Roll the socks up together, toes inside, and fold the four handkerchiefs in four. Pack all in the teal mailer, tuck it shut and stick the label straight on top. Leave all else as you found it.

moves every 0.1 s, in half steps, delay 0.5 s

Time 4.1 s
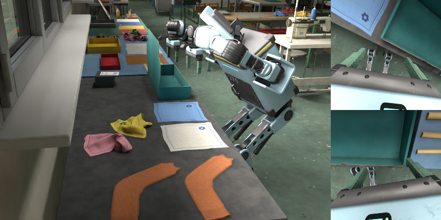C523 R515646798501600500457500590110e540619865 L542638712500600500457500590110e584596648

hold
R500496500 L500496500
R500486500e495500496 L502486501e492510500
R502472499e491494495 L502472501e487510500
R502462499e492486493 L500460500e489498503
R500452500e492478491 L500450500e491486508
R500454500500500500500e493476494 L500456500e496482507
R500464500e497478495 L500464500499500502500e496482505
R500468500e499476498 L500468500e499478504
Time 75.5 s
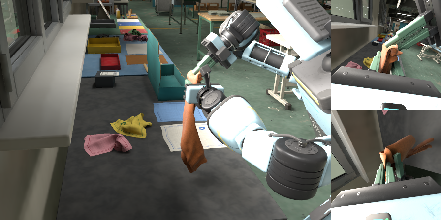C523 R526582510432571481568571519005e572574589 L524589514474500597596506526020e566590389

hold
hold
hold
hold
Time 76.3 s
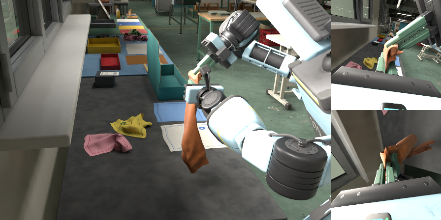C523 R526582510432571481568571519005e572574589 L524589514474500597596505526005e566590389

hold
hold
hold
hold
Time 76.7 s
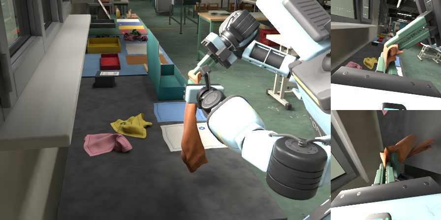C523 R526582510432571481568571519005e572574589 L524589514474500597596505526005e566590389

hold
hold
hold
hold
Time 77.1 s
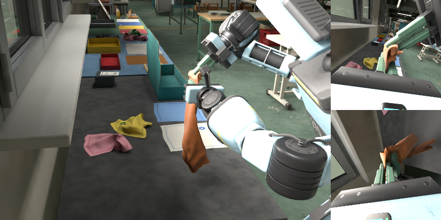C523 R526582510432571481568571519005e572574589 L524589514474500597596505526005e566590389

hold
hold
hold
hold
hold
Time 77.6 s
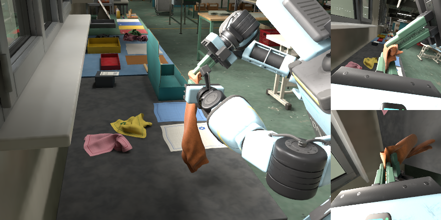C523 R526582510432571481568571519005e572574589 L524589514474500597596505526005e566590389

hold
hold
hold
hold
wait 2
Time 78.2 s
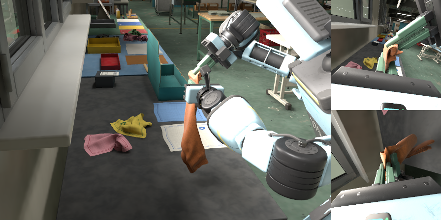C523 R526582510432571481568571519005e572574589 L524589514474500597596505526005e566590389

hold
hold
hold
hold
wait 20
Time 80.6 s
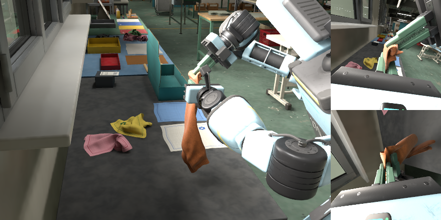C523 R526582510432571481568571519005e572574589 L524589514474500597596505526005e566590389

hold
hold
R496498499500500500510
R494496498500500500512
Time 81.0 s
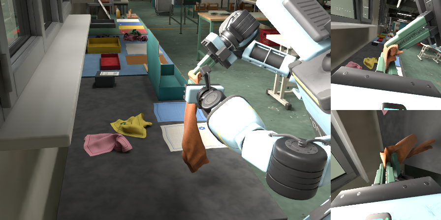C523 R526582510432571481568571519005e572574589 L524589514474500597596505526005e566590389

R494494498
R494494498500500500508
R494494498
R494494498500500500509
R494494498
R496494499
R506488502
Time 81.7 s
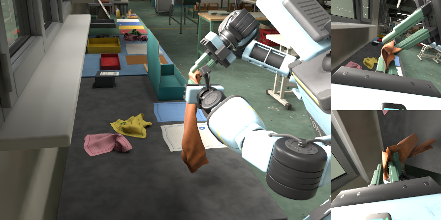C523 R525581509432571481568571519024e572574588 L525589514474500597596506526005e566590389

R515480504
R519476506
R519478506
R519478506
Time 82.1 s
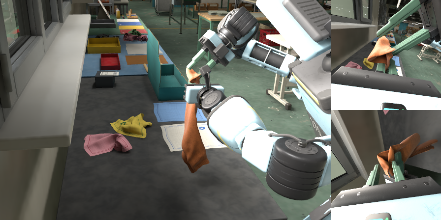C523 R524580509432571481568570519034e572573588 L524589514474500597596506526005e566590389

R520476510500500500506
R524476526498496499500
R528474541498490499509e523496544
R531474551500488500500
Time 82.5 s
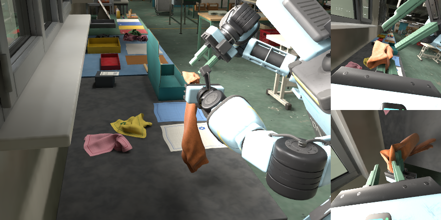C523 R527576510432571481568571519034e572571588 L524589514474500597596506526005e566590389

R531474551500488500506
R529476550500488500500
R529474550500488500507
R530474553501490498500
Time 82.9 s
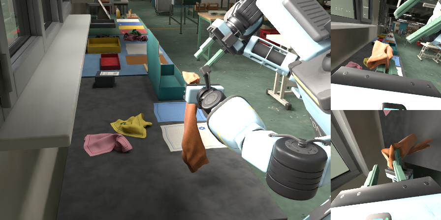C523 R531571512432571480568571520040e574569590 L524589514474500597596506526005e566590389

R528476548501490498500
R517484528
R505496510500498500500
hold
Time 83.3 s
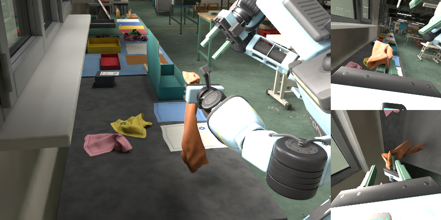C523 R539565525434570473565571526059e581570603 L524589514474500597596506526005e566590389

hold
hold
hold
hold
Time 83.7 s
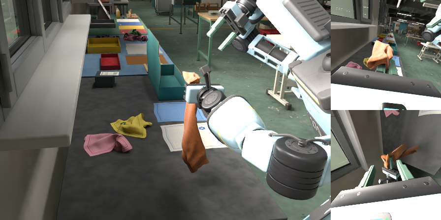C523 R544561533436571469564571530060e585571608 L525589514474500597596506526005e566590389

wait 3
L500500500501500496500
L500500500502500494500
L500500500502500492500
L500500500503500488500
L500500500504500485500
L500500500505500483500
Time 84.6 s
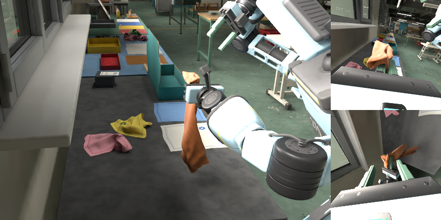C523 R544561533436571469564571530060e585571608 L524589514474500597596506526005e566590389

L500500500506500481500
L500500500505500476500
L500500500505500474500
L500500500508500473500
